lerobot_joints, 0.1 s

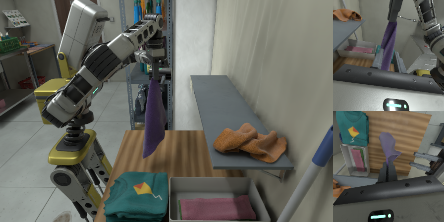R joints 134 17 -95 79 -50 105 -135, 392 -51 1277, 1 0 -100, -34 94 -1, 3. L joints 110 58 -104 111 -5 45 -79, 392 48 1209, -9 -97 -21, -100 9 0, 29. Torso joints 444. Base. Camera 462 -931 1559, -3 89 -45, 100 3 -1
{"right_j1.pos": 133.8, "right_j2.pos": 17.4, "right_j3.pos": -95.3, "right_j4.pos": 78.7, "right_j5.pos": -50.5, "right_j6.pos": 105.5, "right_j7.pos": -135.0, "right_grip.pos": 3, "left_j1.pos": 110.3, "left_j2.pos": 57.9, "left_j3.pos": -104.3, "left_j4.pos": 110.8, "left_j5.pos": -5.1, "left_j6.pos": 44.6, "left_j7.pos": -79.1, "left_grip.pos": 26, "t1.pos": 443.7, "forward.pos": 0.0, "left.pos": 0.0, "turn_left.pos": 0.0}

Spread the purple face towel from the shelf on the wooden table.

{"right_j1.pos": 133.9, "right_j2.pos": 17.3, "right_j3.pos": -95.2, "right_j4.pos": 78.5, "right_j5.pos": -50.4, "right_j6.pos": 105.6, "right_j7.pos": -135.1, "right_grip.pos": 5, "left_j1.pos": 111.4, "left_j2.pos": 54.9, "left_j3.pos": -105.3, "left_j4.pos": 111.7, "left_j5.pos": -3.6, "left_j6.pos": 40.6, "left_j7.pos": -79.5, "left_grip.pos": 26, "t1.pos": 442.9, "forward.pos": 0.0, "left.pos": 0.0, "turn_left.pos": 0.0}
